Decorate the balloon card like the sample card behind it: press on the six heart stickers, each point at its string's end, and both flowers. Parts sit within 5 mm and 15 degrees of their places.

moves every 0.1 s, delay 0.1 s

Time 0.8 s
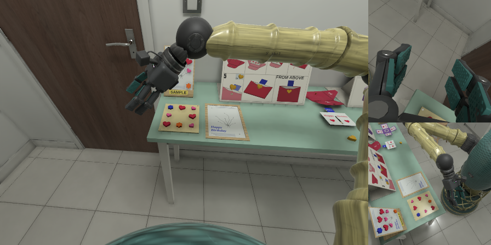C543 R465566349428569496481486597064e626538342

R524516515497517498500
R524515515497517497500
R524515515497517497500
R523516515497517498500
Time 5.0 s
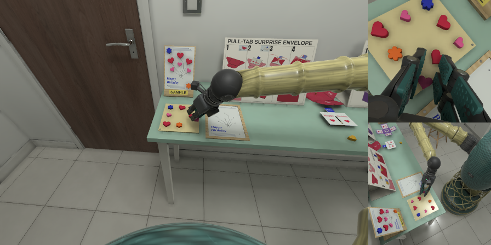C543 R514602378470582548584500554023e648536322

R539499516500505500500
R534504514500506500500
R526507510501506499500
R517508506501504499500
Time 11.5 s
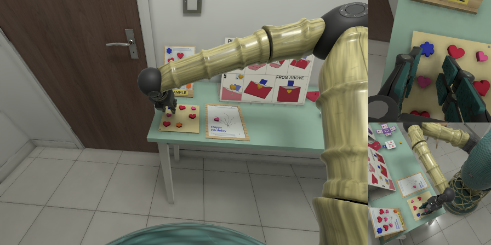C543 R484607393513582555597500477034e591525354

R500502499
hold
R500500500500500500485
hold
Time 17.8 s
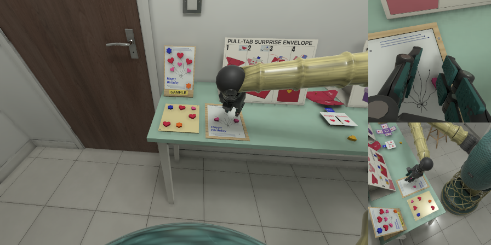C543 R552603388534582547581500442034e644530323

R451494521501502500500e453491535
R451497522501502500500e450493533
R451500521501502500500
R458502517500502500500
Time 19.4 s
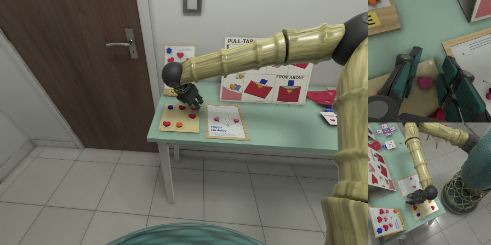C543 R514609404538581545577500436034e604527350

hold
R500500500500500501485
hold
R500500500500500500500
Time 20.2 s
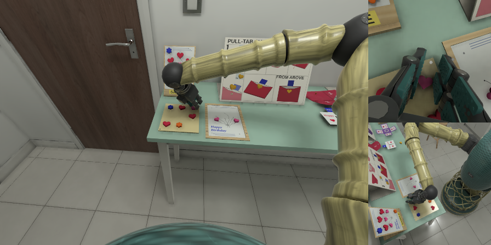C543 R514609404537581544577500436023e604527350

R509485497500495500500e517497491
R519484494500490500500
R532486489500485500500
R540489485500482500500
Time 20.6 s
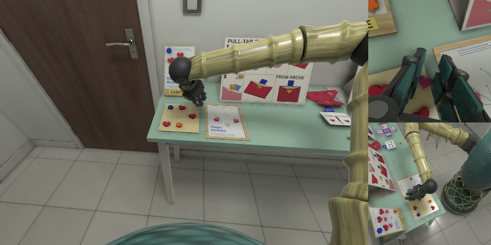C543 R520602402532581548583500445023e611525346

R546494483500481500500
R547499484500481500500
R540504486499482500500e558523458
R531506488500483500500
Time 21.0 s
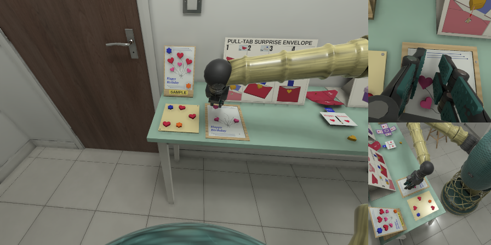C543 R537600396519581556595500468023e639529328

R520509492500486500500
R512508496500490500500
R505505498499495500500
hold
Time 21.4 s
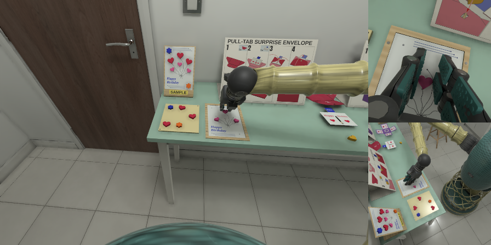C543 R548604392506581558599500490023e655538315

hold
hold
hold
R499510500
R499519500501499500500
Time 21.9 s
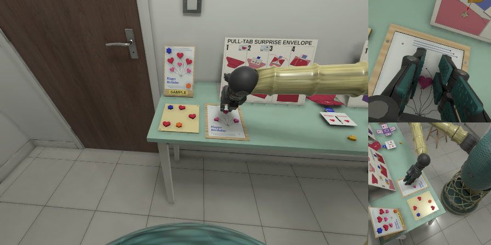C543 R548604392506582558600500490023e655538314

R499516500
R500508499500500500500
R500504499
R500504500
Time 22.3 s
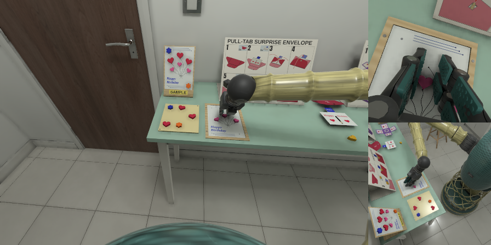C543 R548610392505581558600500491023e655540315

hold
hold
R500502500500500500510
R500500500500500500495
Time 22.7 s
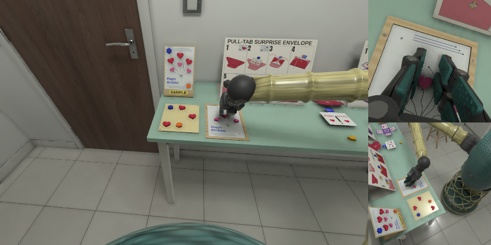C543 R548610392505581558600500491023e655541316

R499499500500500500491
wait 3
R500501500
R500502500
hold
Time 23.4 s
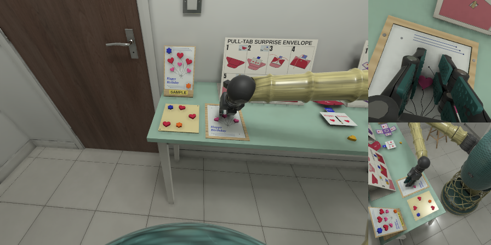C543 R548611392505581558600501491023e655540316

hold
hold
R500501500500500499511
hold
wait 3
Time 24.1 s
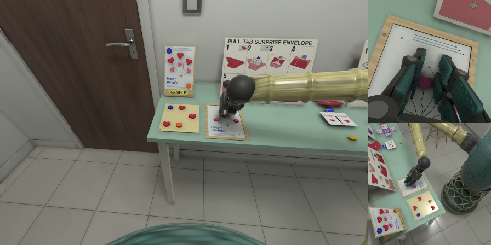C543 R548611392505581558600500491023e655540316

hold
R500500500500500500500
hold
R499498500
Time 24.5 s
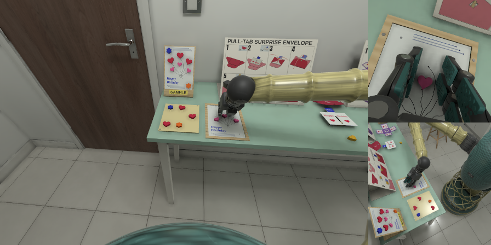C543 R548611392505581558600500491034e655540316

R499493500
R498487499500500500510
R490485497
R479487496
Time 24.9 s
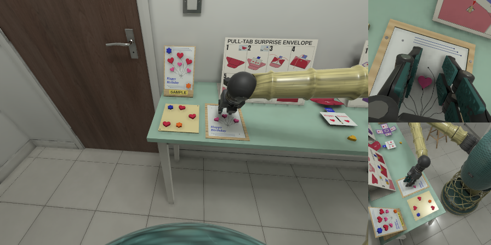C543 R547607392505581558600500491037e655539315

R467488494e477486521
R459489491e470484526
R456492490e464482528
R453493490e460482529
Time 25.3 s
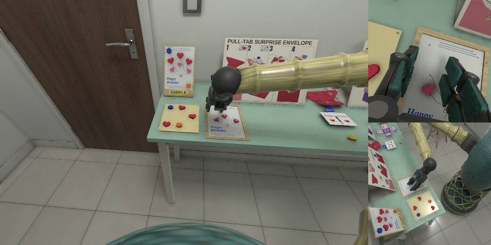C543 R532602389505581558600500491044e645533323

R452495490e457484529
R453497490
R453498490
R453499489
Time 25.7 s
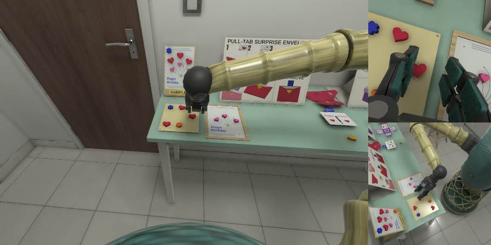C543 R511600384506581558600500490044e627525336

R453501489500499500500
R454502490e454494521
R460503492e459498518
R468504493e466499513
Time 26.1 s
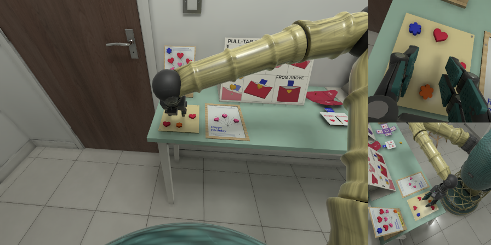C543 R493601380506581558600500491044e606520346

R478504495e477500509
R486504496
R493503498
R498501500
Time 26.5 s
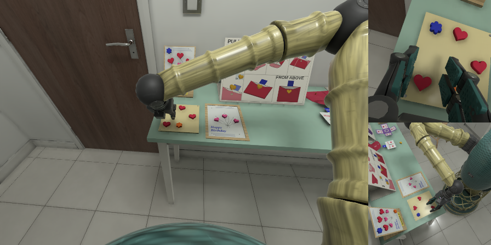C543 R482603378505581558600500491044e594520351

hold
hold
R500510500501500500500
R500519500
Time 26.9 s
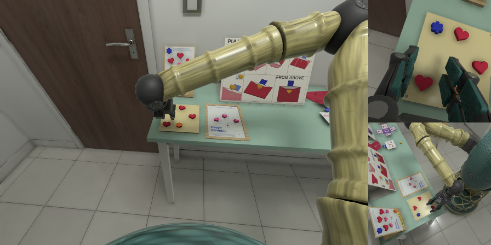C543 R482603378505581558600500491044e594520351

R500517500
R500508499
R500502499
hold
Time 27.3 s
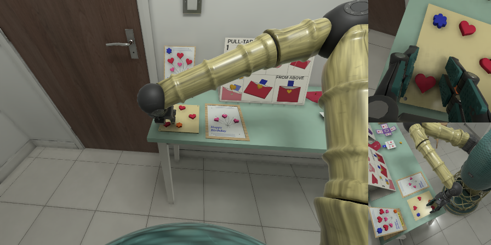C543 R482609378505581559600500491044e592523353

R500500500500500500485
hold
hold
hold
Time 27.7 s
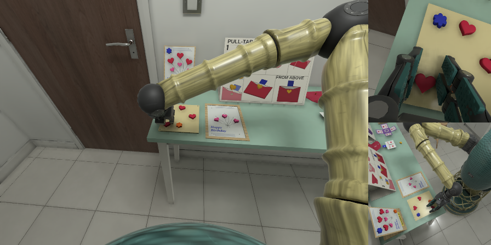C543 R482609378505581559600500491033e592523353

R500499500
R500494500500500500495
R501489500500499500500
R509487503500498500500
R519487507500496500500
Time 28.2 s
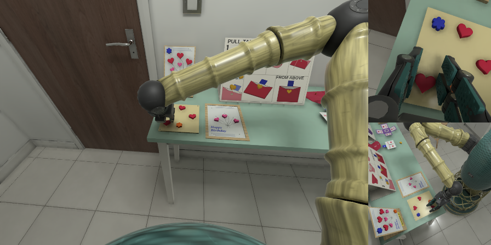C543 R482606378505581559600500492033e593522352

R531488511500494500500
R539490514500493500500e554508479
R544492516500492500500e557514476
R545495516500493500500
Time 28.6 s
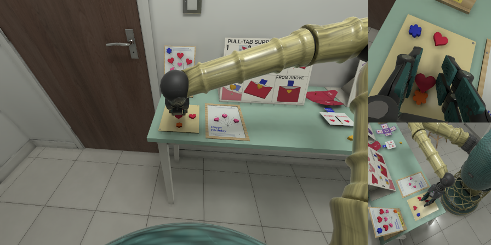C543 R497601383499581559600500502033e611522345

R546497517500493500500
R546499517500493500500
R545501516500493500500
R544503515500493500500
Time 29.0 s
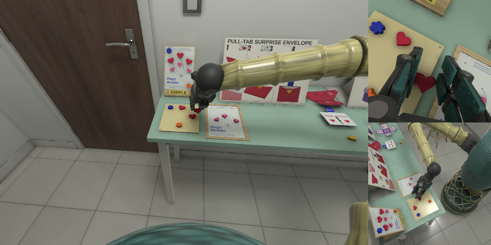C543 R518600391492581559599500513033e635529332

R538505514500492500500e537522472
R530506511500493499500e529520478
R521507508500495499500e519514485
R512506504500496500500e512508490
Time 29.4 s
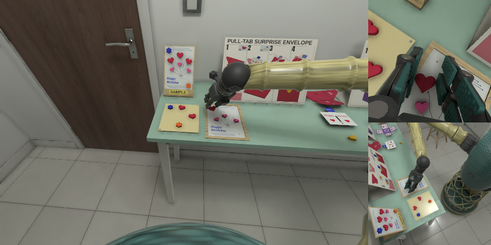C543 R533602397486581557597500524033e651538319

R505503501
hold
R499500500
hold
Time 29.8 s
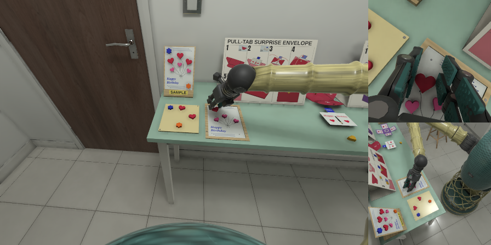C543 R536604397484581557596500527033e654540316

hold
hold
R499499500
hold
hold
R499500500
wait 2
R499510499
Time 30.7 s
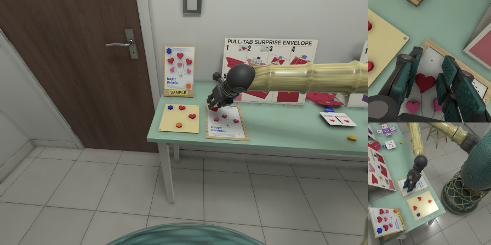C543 R535604397484581557596500527033e654540317

R499519499
R499516500
R500508500
R500504500
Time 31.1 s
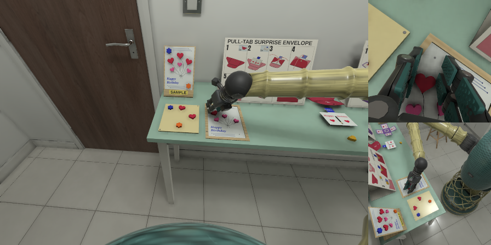C543 R535610397484581557596500527033e653542318

R500504501
hold
hold
R500501500500500500510
R500500500500500500495
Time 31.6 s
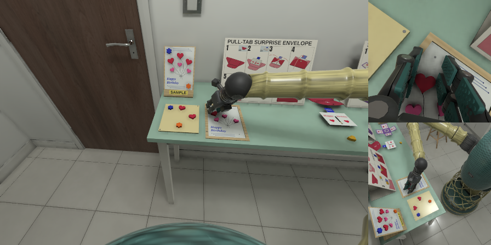C543 R535611398484581557596500527033e654543318

R500499500
R499498500500500500487
R499499500
hold
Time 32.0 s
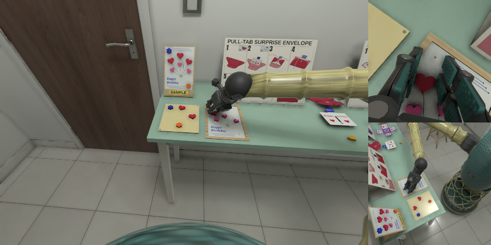C543 R535610397484581557596500527033e654542318

R500502500500500500495
R500503500
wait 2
R500501500
R500500500500500499510
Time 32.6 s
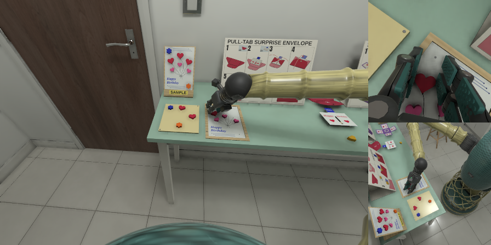C543 R535611398484581557596500527033e654543318

R500500500500500499507
R499500500500500500500
hold
R500498499
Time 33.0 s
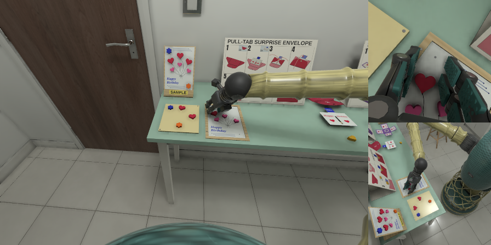C543 R535611398485581557596500527040e653542319

R500493499
R499487500500500500504
R493484499500503500500
R487484496500506500500
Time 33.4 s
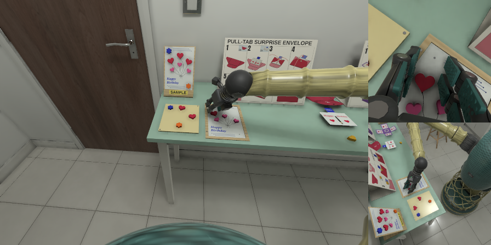C543 R535608397484581557596500527043e653541318

R478485494500509500500
R470486492500510500500e469482524
R464491491500510499500e464481528
R464496490500510499500e459482529
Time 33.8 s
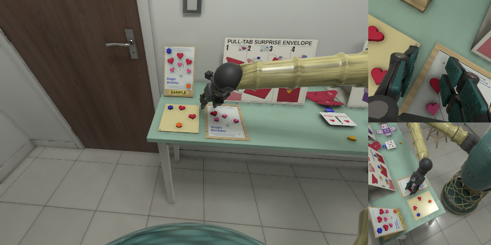C543 R526601395491581558599500515044e644534325

R469500491500511500500e462486526
R475504493500510500500
R483506495500508500500
R490505497500506500500
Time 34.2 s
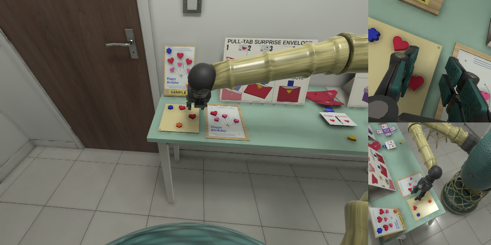C543 R513601391501581559600500499044e628527336

R496503499
R499501500
hold
hold
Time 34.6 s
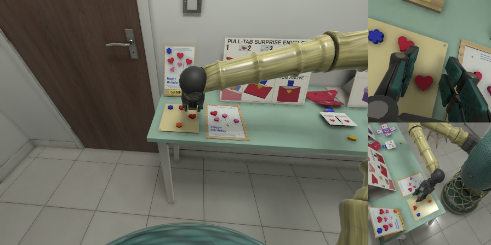C543 R510603390504581559600500493044e623527339

R500511500
R500520500
R500517501
R500507500
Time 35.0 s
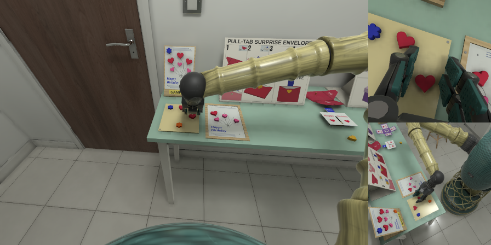C543 R510608390504581558600500493044e623528340

R500501499
hold
R499501500500500500485
R499500500
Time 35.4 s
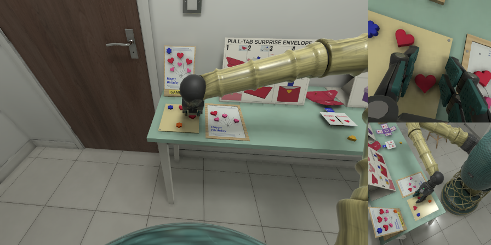C543 R510609391504581559600500493044e623529341

hold
hold
R500499500
R500495500500500500495
R502489500
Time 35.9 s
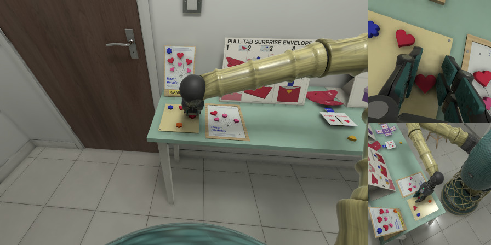C543 R510609391504581559600500493033e623529341

R510485500500504500500
R522485501500508500500
R535487503500511500500
R545489504500513500500e527503480
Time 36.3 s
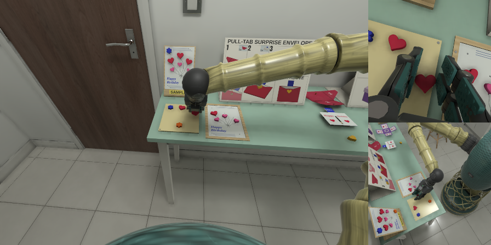C543 R515603391507581558599500487032e626527337

R550492504500515500500e530506479
R552496504500515499500e529506478
R553500504500514499500e528508477
R551502504500514499500e526510479
